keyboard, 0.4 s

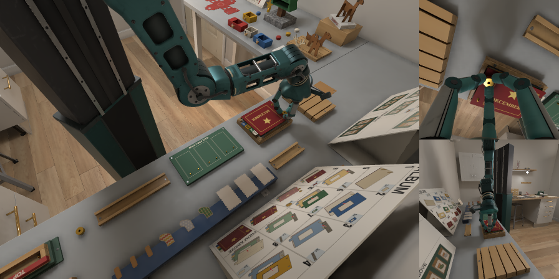R 269 551 502, 0 100 0, -87 0 -50, 14, tips 0 -15 152, 12 7 152, -14 8 153. Base. Camera 607, -1 82 57, 100 1 0

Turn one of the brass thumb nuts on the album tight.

> s1 q21 j1 z2 thumb 0 -8 4 index 13 7 7 middle -14 8 7
